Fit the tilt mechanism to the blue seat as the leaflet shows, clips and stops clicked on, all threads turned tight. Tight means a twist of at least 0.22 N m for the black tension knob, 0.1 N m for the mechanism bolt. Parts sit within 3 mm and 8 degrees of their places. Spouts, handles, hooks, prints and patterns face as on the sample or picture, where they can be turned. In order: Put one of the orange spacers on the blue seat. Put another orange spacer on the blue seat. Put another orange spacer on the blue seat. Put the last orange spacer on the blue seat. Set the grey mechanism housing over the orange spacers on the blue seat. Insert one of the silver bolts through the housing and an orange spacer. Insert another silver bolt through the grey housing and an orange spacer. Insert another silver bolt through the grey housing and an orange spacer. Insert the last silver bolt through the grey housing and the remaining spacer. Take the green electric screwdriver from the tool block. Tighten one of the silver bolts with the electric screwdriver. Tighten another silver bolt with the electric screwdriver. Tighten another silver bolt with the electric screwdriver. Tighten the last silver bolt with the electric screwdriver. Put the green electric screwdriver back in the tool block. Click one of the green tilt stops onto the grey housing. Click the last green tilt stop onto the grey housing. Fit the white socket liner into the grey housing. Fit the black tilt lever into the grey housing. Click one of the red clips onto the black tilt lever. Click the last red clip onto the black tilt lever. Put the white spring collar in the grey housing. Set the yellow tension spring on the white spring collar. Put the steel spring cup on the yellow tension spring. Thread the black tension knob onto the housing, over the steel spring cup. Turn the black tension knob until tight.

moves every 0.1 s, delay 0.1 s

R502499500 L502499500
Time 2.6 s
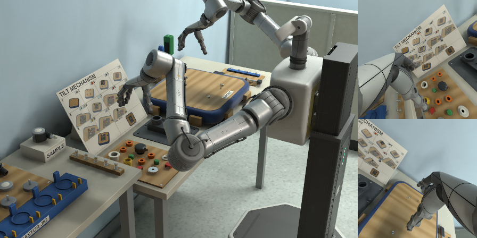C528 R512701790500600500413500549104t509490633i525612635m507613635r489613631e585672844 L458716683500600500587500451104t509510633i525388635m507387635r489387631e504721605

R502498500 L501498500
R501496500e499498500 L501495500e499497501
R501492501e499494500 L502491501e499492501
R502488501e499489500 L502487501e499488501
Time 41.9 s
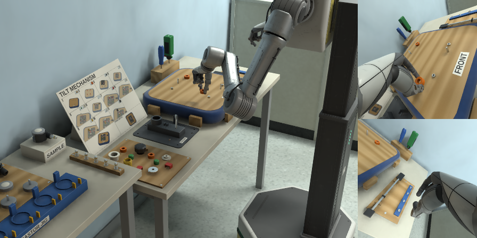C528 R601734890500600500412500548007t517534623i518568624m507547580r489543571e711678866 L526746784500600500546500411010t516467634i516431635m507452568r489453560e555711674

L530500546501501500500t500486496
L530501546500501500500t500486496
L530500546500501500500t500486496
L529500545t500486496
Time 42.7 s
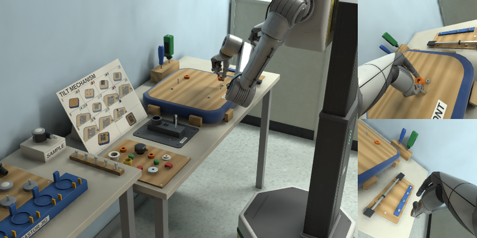C528 R601734890500600500412500548007t517534623i518568624m507547580r489543571e711678866 L549747822500600499545499411010t516467634i516431635m507452568r489453560e559717714

L504498505t500486496
Lt500486496
Lt500486496
Lt500486496
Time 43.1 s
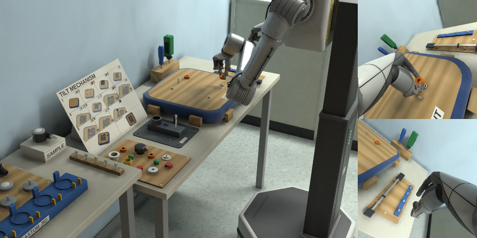C528 R602734890500600500412500548007t517534623i518568624m507547580r489543571e711678866 L550747823500600500545500411010t516467634i516431635m507452568r489453560e560717715

Lt500486496
Lt500486496
L501500498t500486496
L500500497t500486496
Lt500486496
Lt500486496
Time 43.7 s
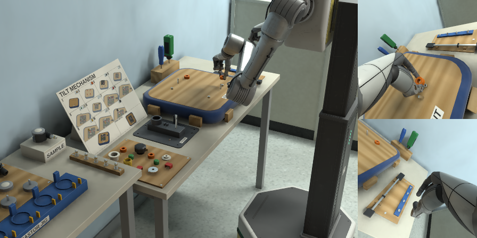C528 R601734890500600500412500548007t517534623i518568624m507547580r489543571e711678866 L550747823500600500545500411010t516467634i516431635m507452568r489453560e560717715

Lt500486496
Lt500486496
Lt499486496
Lt499486496
Lt499486496
Lt499486496
Lt499486496
L501501499t499486496
L501503499t499486496
L501507499t499486496
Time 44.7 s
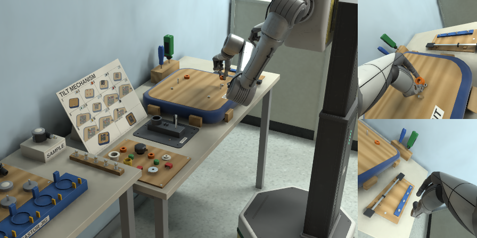C528 R601734890500600500412500548007t517534623i518568624m507547580r489543571e711678866 L550748823500600500545500411010t516468634i516431635m507452568r489453560e560717715

L500510499t499486496
L500512498t499486496
L500511498t499486496
L501508499t499486496
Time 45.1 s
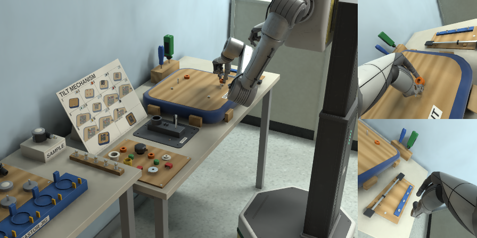C528 R601734890500600500412500548007t517534623i518568624m507547580r489543571e711678866 L550752823500600500545500411010t516468634i516431635m507452568r489453560e561718714

L501505499t499486496
L500504499t499486496
L500503498t499486496
L500503498t499486496
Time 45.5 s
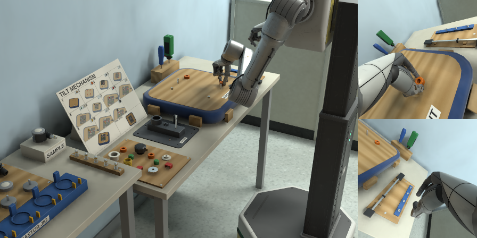C528 R601734890500600500412500548007t517534623i518568624m507547580r489543571e711678866 L550755823500600500545500411010t516468634i516431635m507452568r489453560e562718713

L500503499t499486496
L501503499t499486496
L501502499t499486496
L500502499t499486496
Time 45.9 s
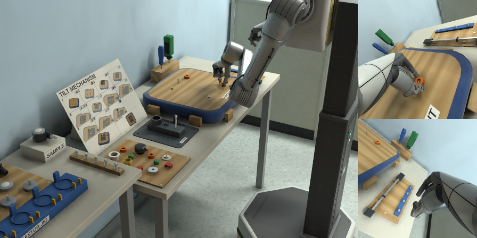C528 R601734890500600500412500548007t517534623i518568624m507547580r489543571e711678866 L550756823500600500545500411010t516468634i516431635m507452568r489453560e562718713

Lt499486496
Lt499486496
Lt499486496
Lt499486496
Lt499492498i501507498
Lt500499500i500501500
Lt500501500i500499500
hold
Lt500501500i500499500
hold
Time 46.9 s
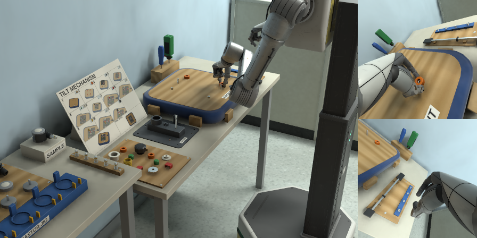C528 R601734890500600500412500548007t517534623i518568624m507547580r489543571e711678866 L550757823500600500545500411013t515469634i516429635m507452568r489453560e562718713

Lt499503500i500497500
hold
hold
hold
L501497499
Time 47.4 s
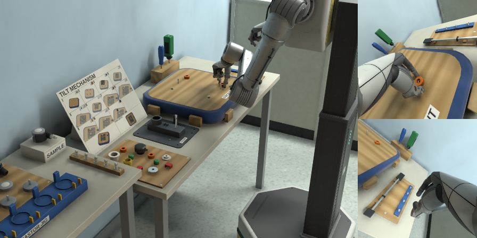C528 R601734890500600500412500548007t517534623i518568624m507547580r489543571e711678866 L550757823500600500545500411017t515472634i516426635m507452568r489453560e562718713

L501492499
L500487499t500501500m500501504r500502504
L500486498m500501506r500501505
L498483496m500500506r500501506
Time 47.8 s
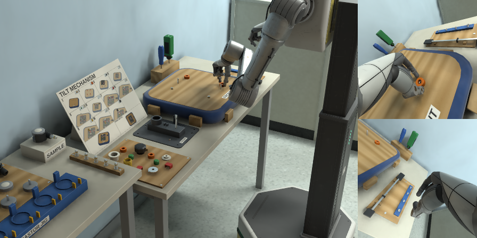C528 R601734890500600500412500548007t517534623i518568624m507547580r489543571e711678866 L550754823500600500545500411018t515473634i516426635m507452569r489454561e562718713

L494477492i500499500m500500504r500501506e486494498
L487474484500499500500e477491491
L477479473500497500500m499500502r500502504e478492479
L469488463500496500500m499500502r500501502e483495470
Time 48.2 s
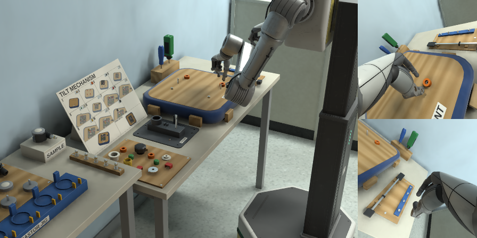C528 R602734890500600500412500548007t517534623i518568624m507547580r489543571e711678866 L547745820500600500545500411019t515473634i516425635m507453575r489455569e557716711

L465496458500495500500m500500502e489496464
L463502457500493500500m500500502e492495462
L463504458500492500500m500500502
L463504457500492500500m500500502
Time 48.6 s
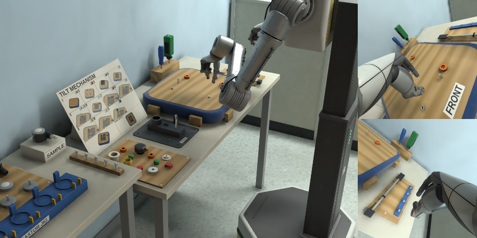C528 R601734890500600500412500548007t517534623i518568624m507547580r489543571e711678866 L533743803500600500552500415019t515473634i516424635m507453578r489456571e552714696

L463504457500493500500m500500502
L462504457499493500500
L463504457499492500500
L463504457500492501500
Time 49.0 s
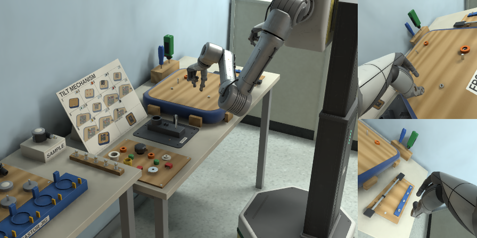C528 R601734890500600500412500548007t517534623i518568624m507547580r489543571e711678866 L517745785501600500561500421019t515473634i516424635m507453580r489456571e550710680

L463504457500492501500e497487468
L464504457500492500500
L463504457500492500500
L463504457500493501500
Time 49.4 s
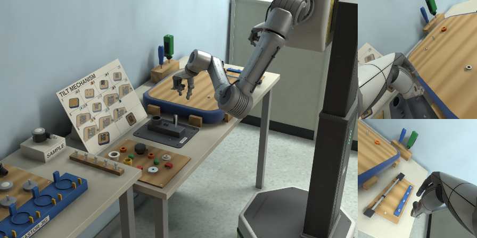C528 R601734890500600500412500548007t517534623i518568624m507547580r489543571e711678866 L501747767501600500570500429019t515473634i516424635m507453580r489456571e549705666

L463504457500493501500
L463504457500492500500
L463504457500492500500
L464504457499492501500
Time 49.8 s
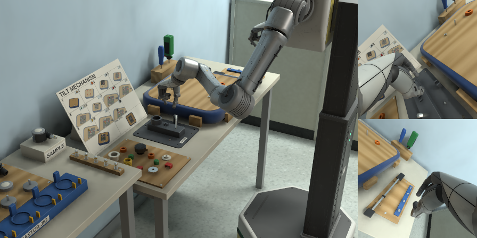C528 R601734890500600500412500548007t517534623i518568624m507547580r489543571e711678866 L485749749501600500578500437019t515473634i516424635m507453580r489456571e549699656

L463504457499492501500
L463504458500492500500
L464504458500493500500e492486489
L464503457500493501500e492486490
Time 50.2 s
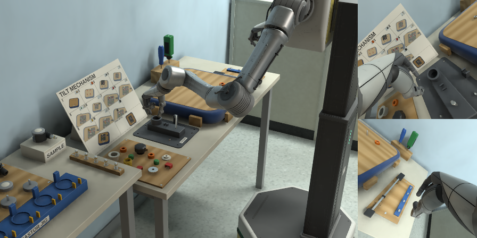C528 R601734890500600500412500548007t517534623i518568624m507547580r489543571e711678866 L467751728501600500585499447019t515473634i516424635m507453580r489456571e546692649

L463503457500492501500e492488494
L463504458500493501500e490489497
L464504458499494501500
L466505460499495501500
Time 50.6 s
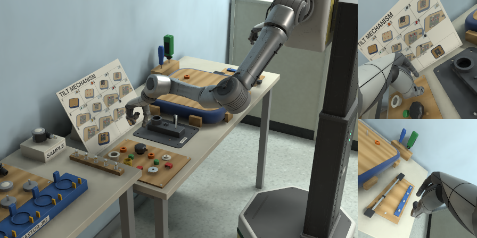C528 R601734890500600500412500548007t517534623i518568624m507547580r489543571e711678866 L453753712501600500589500455019t515473634i516424635m507453580r489456571e543688647

L471506466500497501500
L479508475
L488509485
L495510493
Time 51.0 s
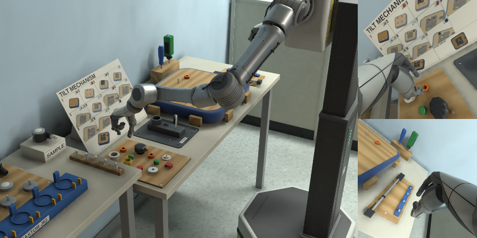C528 R601734890500600500412500548007t517534623i518568624m507547580r489543571e711678866 L440756698500600501591500459019t515473634i516424635m507453580r489456571e539684647

L500511498
L501509500
hold
L501500500500499500500
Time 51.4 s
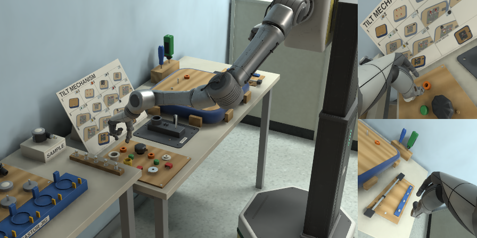C528 R601734890500600500412500548007t517534623i518568624m507547580r489543571e711678866 L439761696500600500591500459019t515473634i516424635m507453580r489456571e538686649

hold
hold
L501504500t500499500
L501511500t500495499i500504499m500500499r500500499
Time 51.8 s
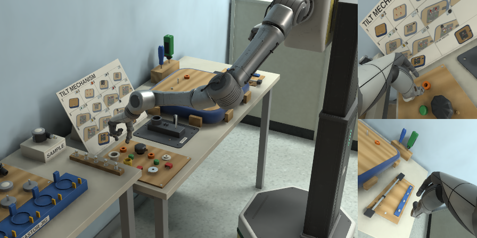C528 R601734890500600500412500548007t517534623i518568624m507547580r489543571e711678866 L439761696500600500592500460019t515473634i516424635m507453580r489456571e538686650

L502518500t500501500i500501500m500500501r500500501
L502522500t500501500m500500501r500500501
L501518500
L501512500t500501500
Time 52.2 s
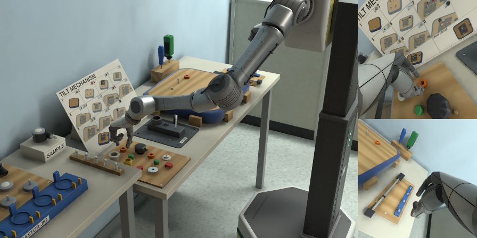C528 R601734890500600500412500548007t517534623i518568624m507547580r489543571e711678866 L439770696500600500592500460017t515473634i516425635m507453580r489456572e538690654

hold
hold
hold
hold
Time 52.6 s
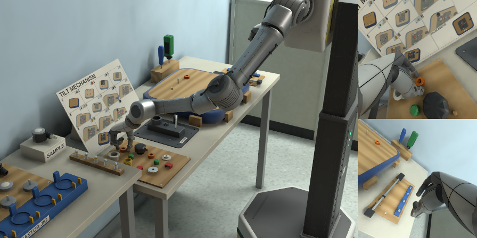C528 R601734890500600500412500548007t517534623i518568624m507547580r489543571e711678866 L439772696500600500592500460018t515473634i516425635m507453580r489456572e538690655

hold
hold
L502499500
hold
L501499500
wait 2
Lt500499500
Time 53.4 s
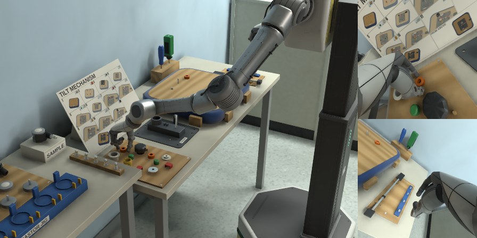C528 R601734890500600500412500548007t517534623i518568624m507547580r489543571e711678866 L439772696500600500592500460018t515473634i516425635m507453580r489456572e538690655

Lt501496500i500504500
hold
Lt501496500i500504500
Lt501497500i500504500
Lt501497500i500504500
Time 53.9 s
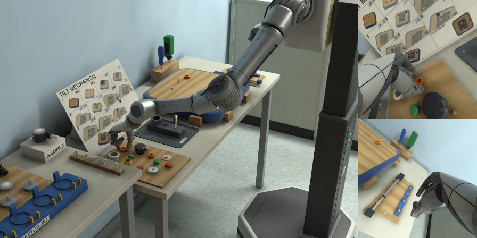C528 R601734890500600500412500548007t517534623i518568624m507547580r489543571e711678866 L439772696500600500592500460012t515469634i517429635m507453580r489456572e538690655

Lt500498499i500503499r500500499
Lt500493498i501507498m500500497r500500497
Lt501487496i502512496
Lt501487496i502512496m500500496r500500497
Lt501487497i502513497m500500497r500500497
L501496500t501487497m500500497r500500497
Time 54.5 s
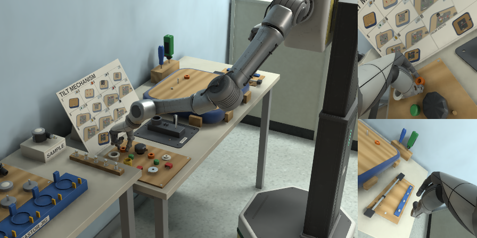C528 R601734890500600500412500548007t517534623i518568624m507547580r489543571e711678866 L439772696500600500592500460010t516468633i517431635m507453577r489456568e538690655

L501492500t500487497m500500497r500500497
L501488500t501487497i501513496m500500497r500499497
L503485503t501487497m500500497r500499497
L506482513500501500500t501487497m500500497r500499497
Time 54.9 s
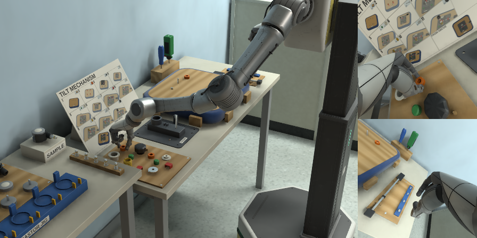C528 R601734890500600500412500548007t517534623i518568624m507547580r489543571e711678866 L439769696500600500592500460010t516468634i517431635m507453573r489456564e539689653

L511480525t501487496m500500497
L516481538500503500500t501487496i502512496m500499497r500499498
L521486546500504500500t501487496
L523490550500505500500t501487496m500499498r500499499
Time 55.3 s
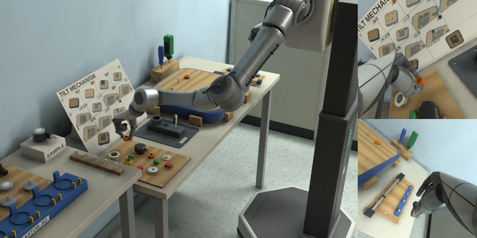C528 R601734890500600500412500548007t517534623i518568624m507547580r489543571e711678866 L443762706500600500591500458010t516468634i516431635m507453569r489455561e540690652

L523492552500505500500t501487496
L522492552500505500500t501487496
L522492552500505500500t500488496e496509521
L523492551501505500500t500488496
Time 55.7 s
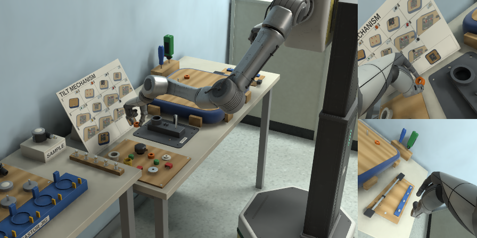C528 R601734890500600500412500548007t517534623i518568624m507547580r489543571e711678866 L453758728500600500588500452010t516467634i516431635m507452567r489454560e541695659

L523493551501505499500t500488497
L523493551500506499500t500487497
L522492551500506500500t500487497
L522492551501505500500t500487497
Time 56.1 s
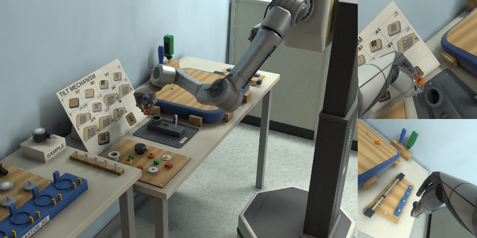C528 R601734890500600500412500548007t517534623i518568624m507547580r489543571e711678866 L462755751500600500584500446011t516468634i516431635m507452567r489454560e539700669

L523493551501505500500t500487496
L522492551500505500500t500487496
L523492551500505500500t500487496
L522492550500505500500t500487496e494502536
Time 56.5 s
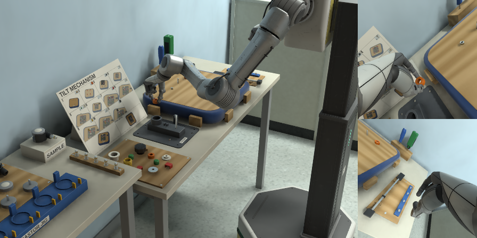C528 R601734890500600500412500548007t517534623i518568624m507547580r489543571e711678866 L471752773500600500579500439010t516468634i516431635m507452567r489454560e538703683

L522492551501505500500t500487497
L522492551501505500500t500487497
L523493549500505500500t500487496
L520493544t500487496
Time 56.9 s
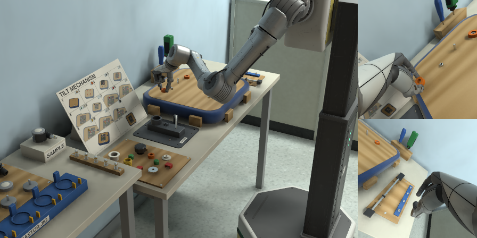C528 R601734890500600500412500548007t517534623i518568624m507547580r489543571e711678866 L480749795500600500575500434010t516468634i516431635m507452567r489454560e537705699

L517494537501502500500t500487496
L512495526t500487496
L508497515t500487496
L504498506t500487496
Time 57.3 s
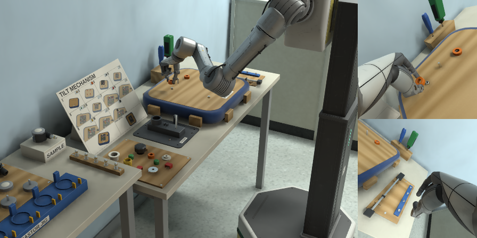C528 R602734890500600500412500548007t517534623i518568624m507547580r489543571e711678866 L487747812500600500573500431010t516468634i516431635m507452567r489454560e538705712

L501498500500500500500t500487497
Lt500487497
L500499499t500487496
Lt500487496
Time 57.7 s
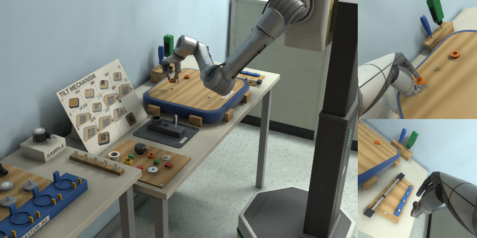C528 R601734890500600500412500548007t517534623i518568624m507547580r489543571e711678866 L488747814500600500572500431010t516468634i516431635m507452567r489454560e538704714

Lt500487496
Lt500487496
Lt500487496
Lt500487496
Lt500487497
L500501498t500487497
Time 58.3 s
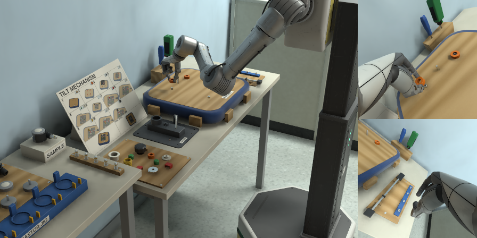C528 R601734890500600500412500548007t517534623i518568624m507547580r489543571e711678866 L488747814500600500572500431010t516468634i516431635m507452567r489454560e538704714

L499504497t499487496
L500509497t500487496
L500512498t499487496
L501511498t499487496e500500501
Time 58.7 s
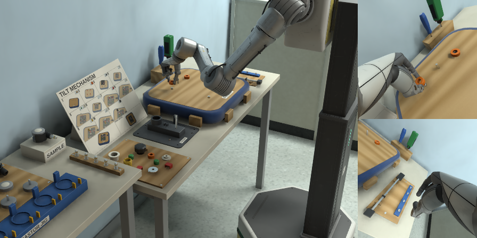C528 R601734890500600500412500548007t517534623i518568624m507547580r489543571e711678866 L488750813500600500572500431010t516468634i516431635m507452567r489454560e538705714

L501508499t499487496
L500506499t499487496
L500505499t499487496
L501504499t499487496
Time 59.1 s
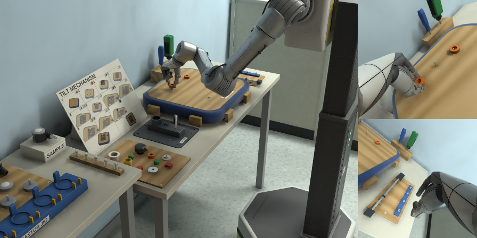C528 R601734890500600500412500548007t517534623i518568624m507547580r489543571e711678866 L488754813500600500572500431010t516468634i516431635m507452567r489454560e539705714

L501503499t499487496
L501503498t499487497
L500503498t499487497
L500503499t499487496
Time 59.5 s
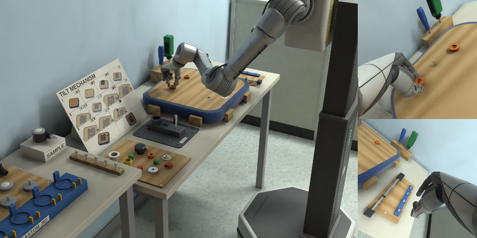C528 R601734890500600500412500548007t517534623i518568624m507547580r489543571e711678866 L488756813500600500572500431010t516468634i516431635m507452567r489454560e539706714

L500502499t499487496
L501501499t499487496
Lt499487496
Lt499487496
Lt499487496
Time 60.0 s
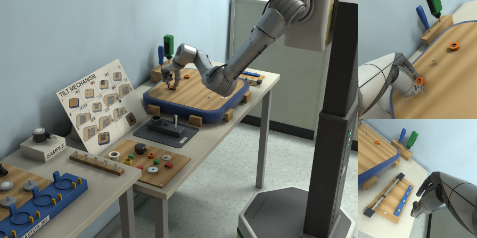C528 R601734890500600500412500548007t517534623i518568624m507547580r489543571e711678866 L488757813500600500572500431010t516468634i516431635m507452567r489454560e540706714

Lt499488496
Lt499488496
L500499498t499487497
Lt499487497
Lt499487497
Lt499487496
Lt499487496
Lt499487496
Lt499493498i501507498
Lt500499500i500501500
Lt500501500i500499500
hold
Lt500501500i500499500
Lt500501500i500499500
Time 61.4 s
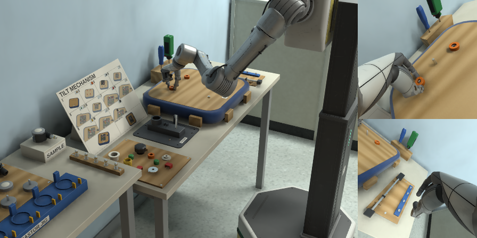C528 R601734890500600500412500548007t517534623i518568624m507547580r489543571e711678866 L488757813500600500572500431014t515470634i516429635m507452567r489454560e540706714

Lt499503500i500497500
Li500498500
Lm500501504r500501504
Lt500501500i500499500m500502507r500501506
L500497498t500501500m500502508r500501506
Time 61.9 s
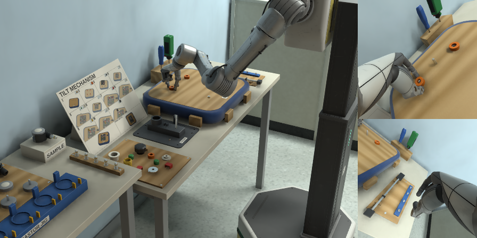C528 R601734890500600500412500548007t517534623i518568624m507547580r489543571e711678866 L488757813500600500572500431017t515473634i516427635m507453570r489455563e540706714

L500493498i500499500m499500507r500501506
L500489498r500502505
L501487498m500500502
L500488492m500500502
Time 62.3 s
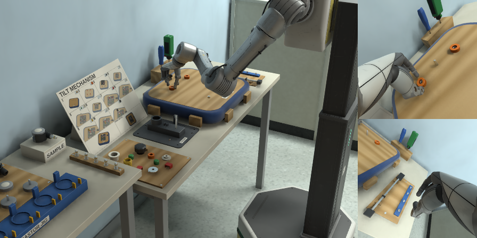C528 R601734890500600500412500548007t517534623i518568624m507547580r489543571e711678866 L488754813500600500572500431018t515473634i516425635m506453578r489457570e539706713

L497491481500499500500
L495494467500497500500m500499502
L494497456500494500500
L493499449500491500500
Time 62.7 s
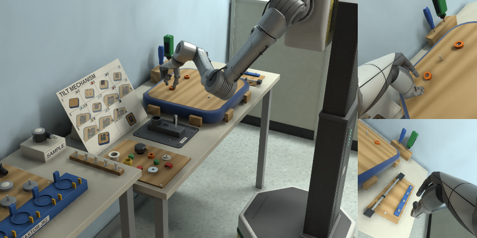C528 R601734890500600500412500548007t517534623i518568624m507547580r489543571e711678866 L486750803500600500575500433018t515473634i516425635m507453580r489457571e539706706

L492501447500489500500e508504462
L492502446500488500500
L492502446499487500500
L492502446499486500500
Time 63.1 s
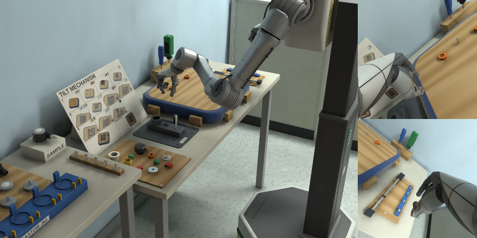C528 R601734890500600500412500548007t517534623i518568624m507547580r489543571e711678866 L483751781500600501584501447018t515473634i516425635m507453580r489457571e543708690

L492502446500486499500
L492502445500487500500
L492502446499487500500e513498469
L492502446499487500500e512497471
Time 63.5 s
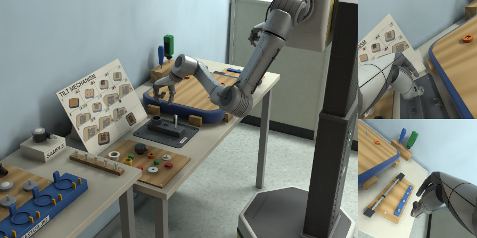C528 R601734890500600500412500548007t517534623i518568624m507547580r489543571e711678866 L480752758500600501593500464018t515473634i516425635m507453580r489457571e551710676

L492502446500487500500e514496472
L492502446500486500500e515496474
L492502446499486500500
L492502446499487500500
